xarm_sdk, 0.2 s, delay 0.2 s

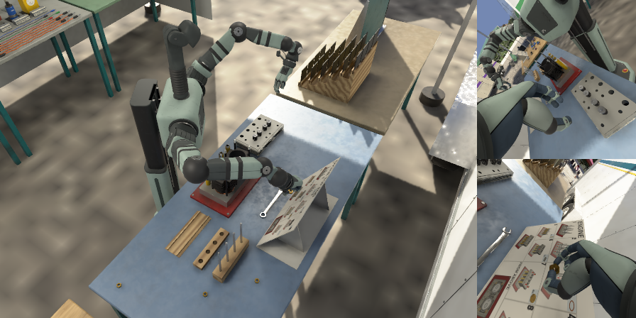R 510 -339 243, 0 -1 -100, 75 67 -1, 6, tips 15 25 90, 16 51 92, 5 38 53, -8 36 46. L 481 276 282, -2 0 -100, 50 87 -1, 28, tips 13 -19 104, 19 -60 106, 5 -60 105, -8 -34 55. Base. Camera 364 -1254 1428, -4 67 -74, 100 5 -1
right.set_servo_cartesian([510.2, -338.8, 243.0, -179.4, 0.3, 131.7])
right.set_gripper_position(66)
right.move_thumb(14.6, 25.4, 90.2)
right.move_index(15.6, 50.6, 91.7)
right.move_middle(5.2, 37.8, 52.7)
right.move_ring(-8.2, 35.8, 46.5)
left.set_servo_cartesian([481.4, 276.2, 282.5, -179.5, -1.2, 150.0])
left.set_gripper_position(296)
left.move_thumb(12.7, -19.1, 104.0)
left.move_index(19.4, -59.7, 105.6)
left.move_middle(5.3, -60.0, 105.3)
left.move_ring(-8.3, -33.8, 55.0)
base.move(0.0, 0.0, 0.0)

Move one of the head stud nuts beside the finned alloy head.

right.set_servo_cartesian([504.1, -244.6, 212.7, -179.7, 0.1, 135.4])
right.set_gripper_position(0)
right.move_thumb(15.6, 34.3, 86.5)
right.move_index(17.0, 42.1, 86.8)
right.move_ring(-8.2, 35.8, 46.4)
left.set_servo_cartesian([481.8, 276.5, 282.5, -179.6, -1.2, 150.0])
left.move_thumb(12.9, -18.9, 104.1)
left.move_index(19.4, -59.6, 105.6)
left.move_middle(5.2, -60.1, 105.3)
left.move_ring(-8.3, -33.9, 54.6)
base.move(-0.1, 0.0, 0.0)
